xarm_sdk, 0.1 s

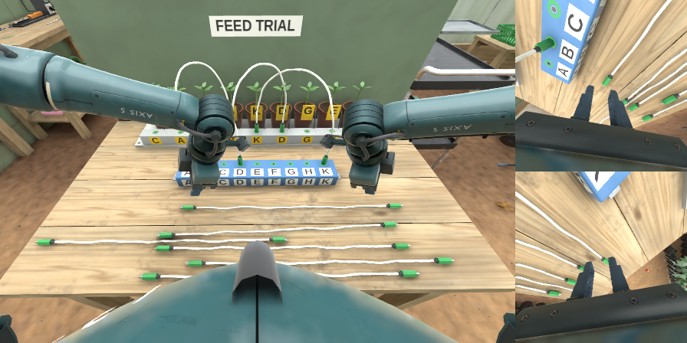R 425 -271 87, 10 -46 -88, 87 -40 30, 25. L 421 148 87, 7 38 -92, -95 -26 -18, 25. Base. Head 0 48. Camera 108 0 481, 67 0 -74, 0 -100 0
right.set_servo_cartesian([425.0, -271.1, 87.3, 161.3, 20.9, 58.3])
right.set_gripper_position(197)
left.set_servo_cartesian([421.0, 148.2, 87.3, -169.1, 19.9, -70.7])
left.set_gripper_position(197)
base.move(0.0, 0.0, 0.0)
head.move(-0.1, 47.9)

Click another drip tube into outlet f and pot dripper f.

right.set_servo_cartesian([419.7, -309.7, 66.6, 167.3, 32.9, 70.6])
left.set_servo_cartesian([415.6, 160.3, 66.3, -172.3, 31.7, -77.6])
base.move(-0.1, 0.0, 0.0)
head.move(0.0, 47.8)
